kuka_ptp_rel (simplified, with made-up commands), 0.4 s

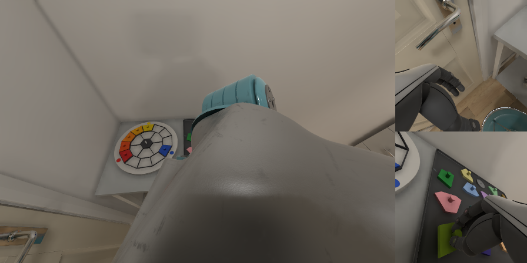R joints -34 9 -5 128 -31 -101 105, 154 -347 41, 0 0 -100, -16 -99 0, 5, tips 16 36 123, 24 57 125, 6 54 124. L joints 13 18 -31 131 20 -113 63, 312 109 172, -37 -30 -88, -87 -22 44, 60, tips 15 -9 124, 21 -84 125, 4 -84 125. Torso joints 422. Base. Head -73 52. Camera 57 -72 672, 18 -59 -78, -96 -29 0

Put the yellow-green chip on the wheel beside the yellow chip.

R: PTP_REL {A1 7.40, A2 4.89, A3 -4.28, A4 7.26, A5 0.63, A6 -6.09, A7 -14.21}
R: GRIP(0.0)
R: SET_thumb({thumb_x -0.8, thumb_y -0.9, thumb_z 1.1})
R: SET_index({index_x 0.3, index_y 0.3, index_z 0.8})
R: SET_middle({middle_x 0.0, middle_y 1.1, middle_z 1.5})
L: PTP_REL {A1 0.00, A2 0.02, A3 0.03, A4 -0.08, A5 0.03, A6 0.08, A7 -0.04}
L: GRIP(60.0)
